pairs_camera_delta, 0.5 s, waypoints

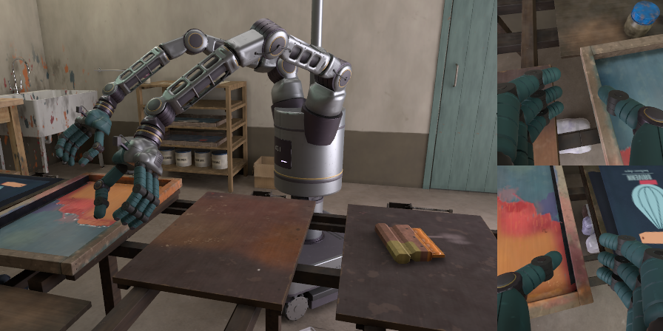R -732 -31 1653, -34 86 -38, -90 -17 40, 68, tips 0 -49 232, 37 47 234, 0 47 234, -37 47 234. L -381 134 1114, -29 88 -39, -90 -11 41, 67, tips 0 49 232, 37 -47 235, 0 -47 234, -37 -46 234. Camera 548, -1 -96 -28

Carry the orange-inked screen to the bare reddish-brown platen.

R: position x=-7 y=+23 z=-16 rotation rx=-0.3 ry=+0.3 rz=+1.1 grip=+1 thumb thumb_x=+0 thumb_y=+0 thumb_z=+0 index index_x=+0 index_y=+1 index_z=+0 middle middle_x=+0 middle_y=+1 middle_z=+0 ring ring_x=+0 ring_y=+1 ring_z=+0 | L: position x=-45 y=+3 z=+7 rotation rx=-0.9 ry=+0.5 rz=+1.9 grip=+1 thumb thumb_x=+0 thumb_y=+1 thumb_z=+0 index index_x=+0 index_y=+0 index_z=+0 middle middle_x=+0 middle_y=+0 middle_z=+0 ring ring_x=+0 ring_y=+0 ring_z=+0
